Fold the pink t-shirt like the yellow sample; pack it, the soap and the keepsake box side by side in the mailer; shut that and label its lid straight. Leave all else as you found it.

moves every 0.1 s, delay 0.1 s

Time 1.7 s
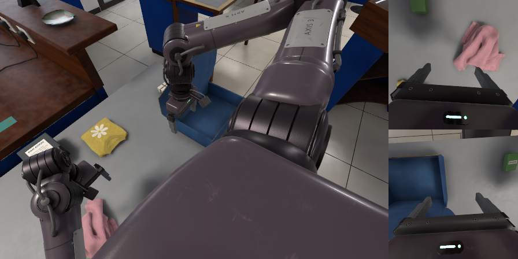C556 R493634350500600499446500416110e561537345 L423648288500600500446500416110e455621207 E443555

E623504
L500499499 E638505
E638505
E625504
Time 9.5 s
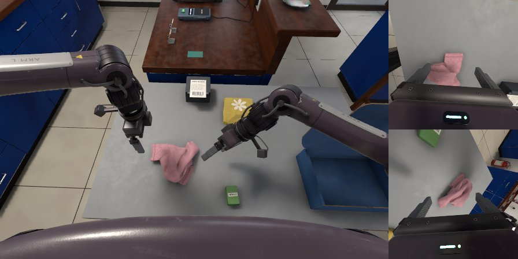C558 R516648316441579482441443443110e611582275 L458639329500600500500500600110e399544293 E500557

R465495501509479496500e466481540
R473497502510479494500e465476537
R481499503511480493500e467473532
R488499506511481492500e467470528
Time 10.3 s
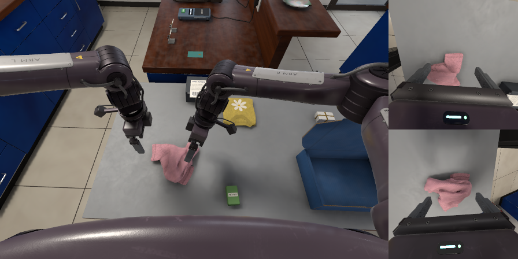C558 R500647322470593480477473407110e584561303 L458639329500600500500500600110e399544293 E500557

R509496518510489490500e475473509
R510494518509490490500e476475506
R510493518508492491500e479477504
R509494516507494493500e483483502
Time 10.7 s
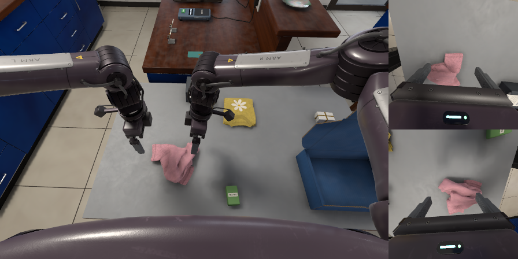C558 R504646331490599492492491401110e573548307 L458639329500600500500500600110e399544293 E500557

R509494513506495494500e484487501
R508494510504496495500e489488500
R506495507503497497500
R503497503502499498500
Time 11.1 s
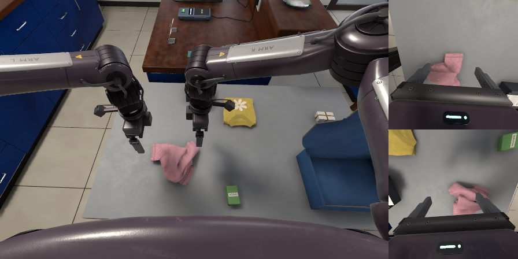C558 R507643337499600499499499400110e568540308 L458639329500600500500500600110e399543293 E500557

hold
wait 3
R501499498
R502499497
hold
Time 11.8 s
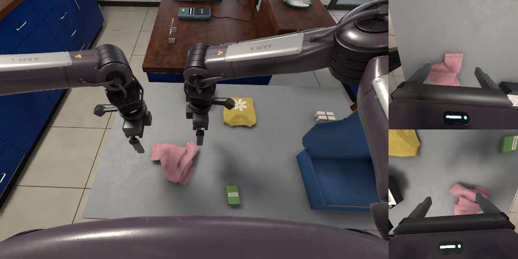C558 R507642338500600500499500400110e567539308 L458639329500600500500500600110e399543293 E500557

hold
L501500499500500500495
L502503500
L504507501500500500484
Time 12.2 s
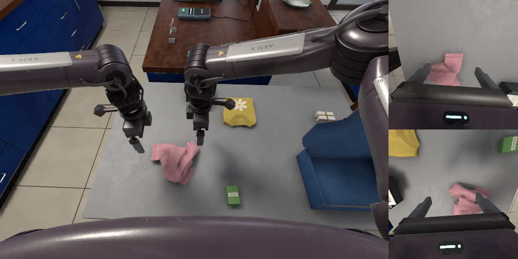C558 R507642337500600500499500400110e567539308 L458639329500600500500500600110e399543293 E500557

L506513503
L507517505500500500469
L508521506
L509523507500500500481
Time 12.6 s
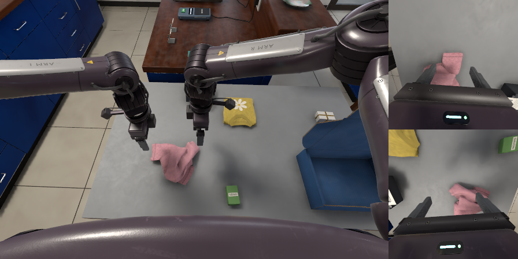C558 R507642338500600500499500400110e567539308 L461645331500600500500500600079e402546295 E500557

L510525507e518512512
L510525507500500500485e519510511
L509524506e517513509
L508525505501500500495
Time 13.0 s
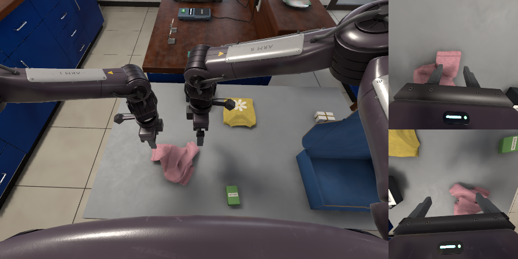C558 R507643337500600500499500400110e567540308 L465658335500600499500501600050e409552300 E500557

L507526504
L505526502
L502523501
L501520500
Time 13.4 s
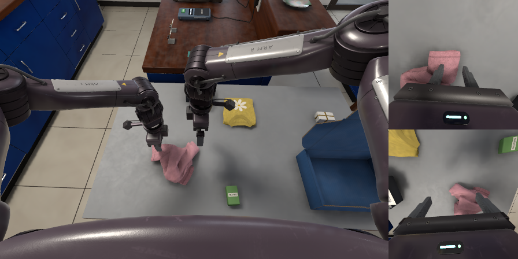C558 R507643337500600500499500400110e567539308 L467668336500600500500500600046e414559302 E500557

L500515499
L501510499
L501505499
hold
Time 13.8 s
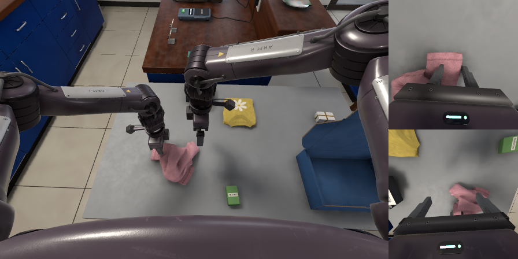C558 R507643337500600500499500400110e567540308 L467675337500600500500500600046e417563302 E500557

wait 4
L500502499
L500503499
hold
hold
L500503499501500500494
hold
hold
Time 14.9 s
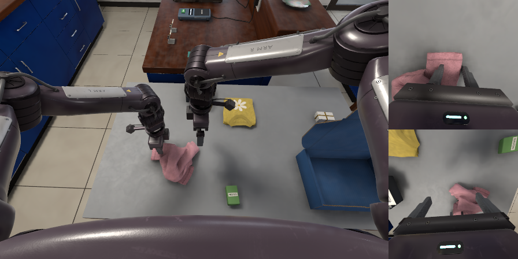C558 R507643338500600500499500400110e567540308 L467675337500600499501501600046e417563302 E500557

hold
hold
hold
L500503499501500500493
